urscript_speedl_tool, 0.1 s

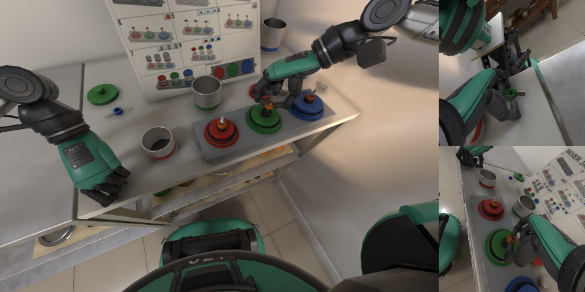R 139 278 280, -5 99 -15, -94 0 34, 10, tips 18 29 106, 18 63 108, 6 44 63, -10 42 56, -22 42 51. L -238 354 92, 0 100 0, -55 0 84, 22, tips 16 -21 107, 17 -72 107, 6 -43 74, -10 -41 66, -21 -39 60. Base. Camera 351, 3 87 49, 100 -4 0

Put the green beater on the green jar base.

speedl(in_tool([-0.010, 0.003, 0.049, 0.00, 0.00, 0.00]), a=5) # right
rq_move(255) # right
set_thumb([0.000, 0.000, 0.000]) # right
set_index([0.000, 0.000, 0.000]) # right
set_middle([0.000, 0.000, 0.000]) # right
set_ring([0.000, 0.000, 0.000]) # right
set_little([0.000, 0.000, 0.000]) # right
speedl(in_tool([0.002, -0.004, 0.004, 0.00, 0.00, 0.00]), a=5) # left
rq_move(197) # left
set_thumb([0.000, 0.000, 0.000]) # left
set_index([0.000, 0.000, 0.000]) # left
set_middle([0.000, 0.000, 0.000]) # left
set_ring([0.000, 0.000, 0.000]) # left
set_little([0.000, 0.000, 0.000]) # left
set_base([0.000, 0.000, 0.00])
